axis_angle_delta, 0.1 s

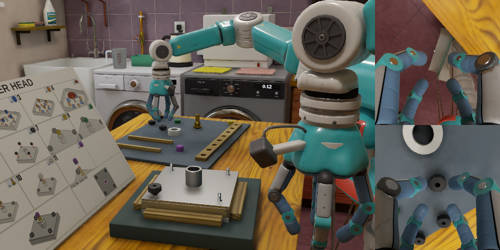R 424 -592 55, 0 1 -100, 84 -54 0, 38, tips 0 -25 123, 26 0 123, 0 26 123, -26 0 123. L 379 302 146, 1 0 -100, 88 -47 1, 38, tips 0 25 123, 25 0 123, 0 -26 123, -25 0 123. Base. Camera 606 666 383, -20 -94 -27, -98 21 -1

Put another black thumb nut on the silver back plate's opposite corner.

right position: 0.0 0.2 -0.8; gripper: 3.8; thumb: 0.0 0.1 0.0; index: -0.1 0.0 0.0; middle: 0.0 0.0 0.0; ring: 0.1 0.0 0.0
left position: 0.0 0.0 0.0; gripper: 3.8; thumb: 0.0 0.0 0.0; index: 0.1 0.0 0.0; middle: 0.0 0.0 0.0; ring: -0.1 0.0 0.0
base: 0.0 0.0 0.0
